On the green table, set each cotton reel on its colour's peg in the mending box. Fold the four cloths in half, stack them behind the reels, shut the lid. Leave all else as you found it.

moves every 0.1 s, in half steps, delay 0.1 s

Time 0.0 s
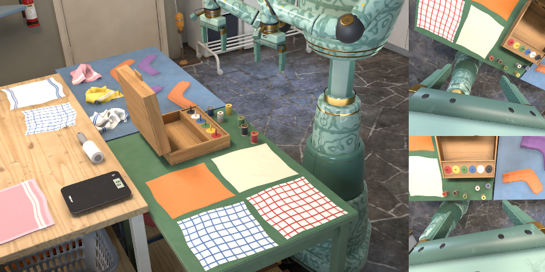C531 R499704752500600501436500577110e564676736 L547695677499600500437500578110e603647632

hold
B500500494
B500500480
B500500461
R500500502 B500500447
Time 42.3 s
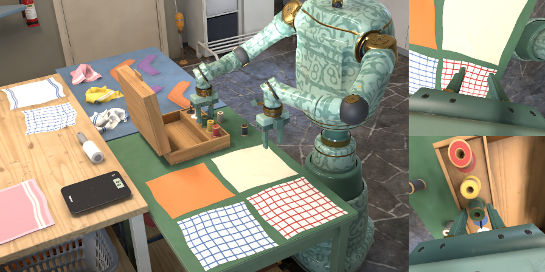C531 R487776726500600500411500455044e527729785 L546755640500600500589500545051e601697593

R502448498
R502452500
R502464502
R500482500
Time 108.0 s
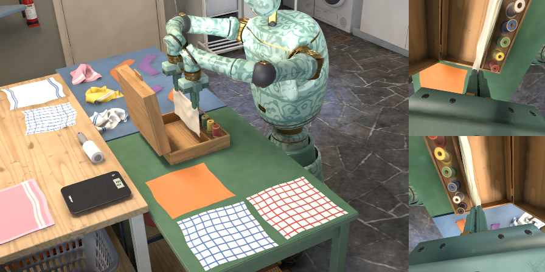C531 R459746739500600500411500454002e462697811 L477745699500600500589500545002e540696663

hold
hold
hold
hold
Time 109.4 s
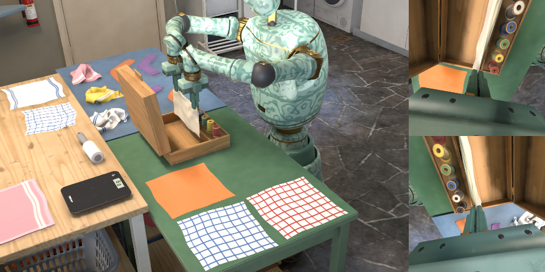C531 R458747740500600500411500454002e461697812 L477746700500600500589500545002e539697664

R501520514 L501520516
R503522514500502500500 L503520514
R505522514 L505520512
R507520510 L507520510
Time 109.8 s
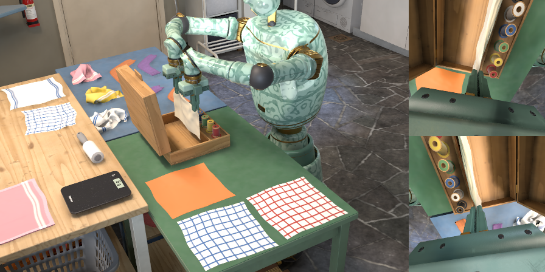C531 R459752743500600500411500455002e460701815 L477751703500600500589500545002e538699664

R507522508 L507522508
R510522507 L510522507
R512522507 L512522507
R512522507 L512522507
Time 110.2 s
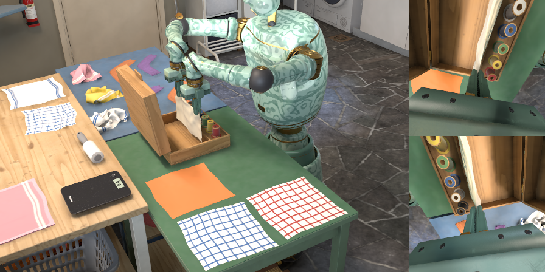C531 R460756745499600500411500455002e460703817 L478755704500600500589500545002e538701664

R512522505 L512520505
R508522503 L508522503
R504524502 L504524502
R498524500 L498524500
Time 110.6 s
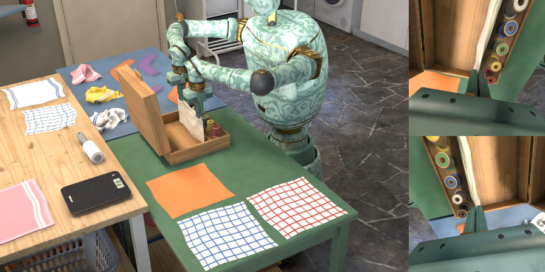C531 R462762745499600501411500455002e459706817 L480761705500600500589500545002e539705663

R494524498 L494522498
R492522496 L492522496
R490520495498500500500 L490520493
R488518495 L488520495
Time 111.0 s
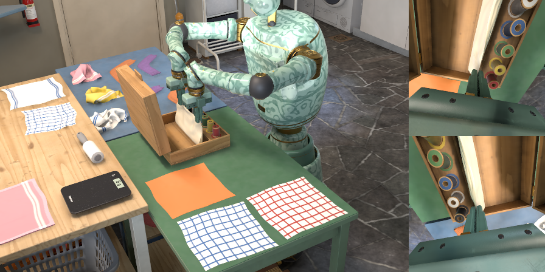C531 R461767745500600500411500455002e459710817 L478766704500600500589500545002e538708663

R486520495 L488520495
R486520493 L486520493
R487518491 L486520493
R487516491 L486516493
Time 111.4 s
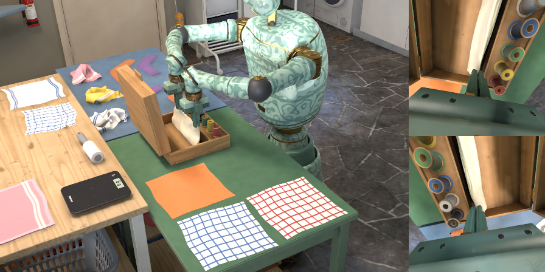C531 R457771743500600500411500455002e459713816 L475770703500600500589500545002e536712664

R484516493 L485514491
R482516493 L485514491
R482516493 L483516491
R483514491 L482514493
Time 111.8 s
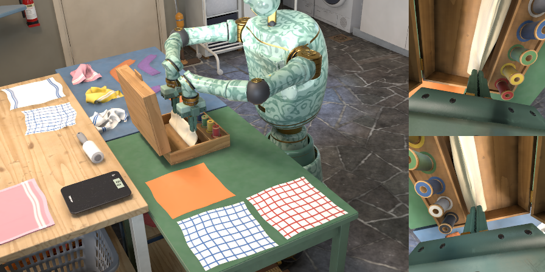C531 R454775741500600500411500455002e459716814 L472774701500600500589500545002e535714665

R483512491 L484514493
R484512493 L486512493
R486510493 L486512493
R492506496 L490508495
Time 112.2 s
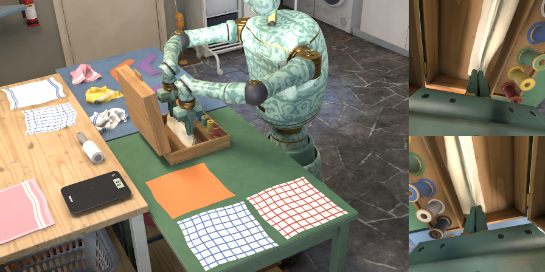C531 R450778740500600500411500455002e460718812 L468777699500600500589500545002e533717667

R496504498 L494504498
hold
hold
R500498500
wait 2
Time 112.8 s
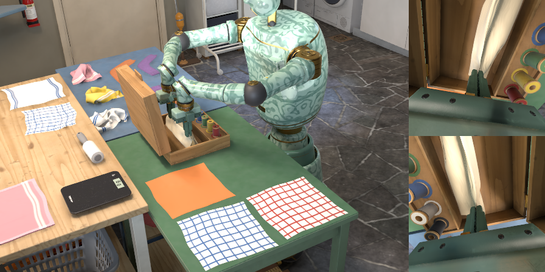C531 R450778739500600500411500455002e460719811 L468777699500600500589500545002e533717668

hold
L502498500
hold
L502498500
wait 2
R498500500 L500500500
R496500498 L496500498
R492502496 L490502495
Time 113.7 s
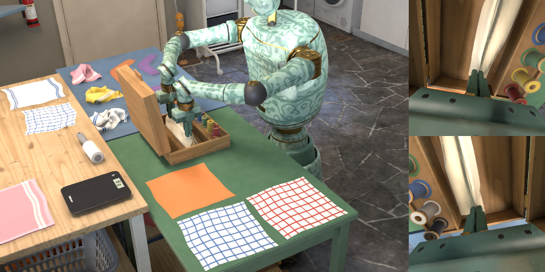C531 R449779739500600500411500455002e460719811 L467777699500600500589500545002e533717668

R486502493 L486502493
R481504491 L483504491
R479504491 L479504489
R479506489 L479506489
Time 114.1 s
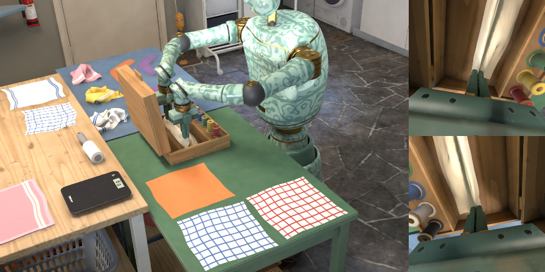C531 R445780737500600500411500455002e460720808 L464778697501600500589499545002e531718670

R479506491 L481506491
R483510491 L481510491
R485514491 L483514491
R486518493 L486520493
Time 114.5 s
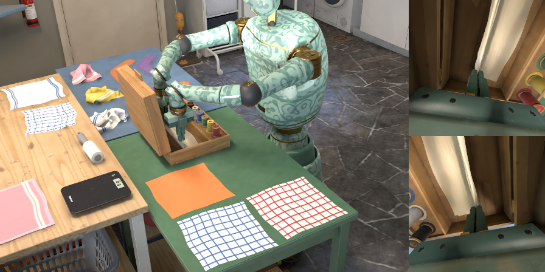C531 R442781735500600500411500455002e461721805 L460780695501600500589499545002e529720672

R488522495 L490522495
R490522495 L492522496
R492522496 L492522496
R492520496502500502500 L492520497
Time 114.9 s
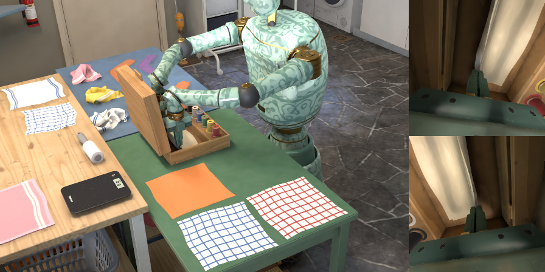C531 R439787734500600499411500455002e463725802 L457785694500600500589500545002e527724675

R494516498 L494516498
R496510498 L496510498
R498506500 L498506498
hold
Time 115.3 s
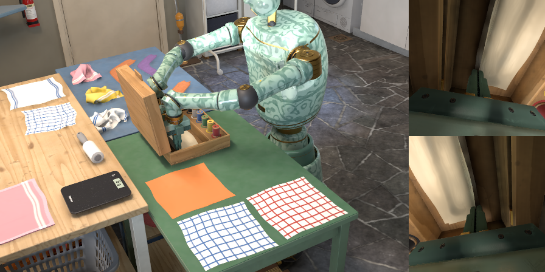C531 R438790733500600500411500455002e464726800 L456788693500600500589500545002e526725677

hold
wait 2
R498500498500500500512 L498500500500500500512
R494502498500500500520 L494502498500500500520
R490502495 L490502495
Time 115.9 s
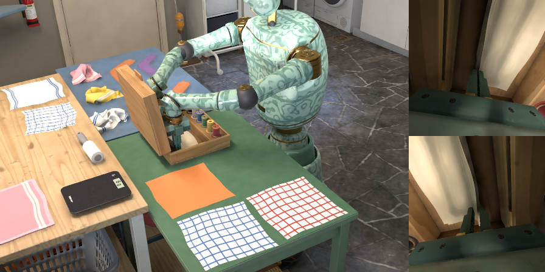C531 R437790733500600500411500455022e464727800 L455789693500600500589500545022e526726678

R488500495 L488500495
R488500493 L488500495
R490500495 L490500495
R494498498 L494498496
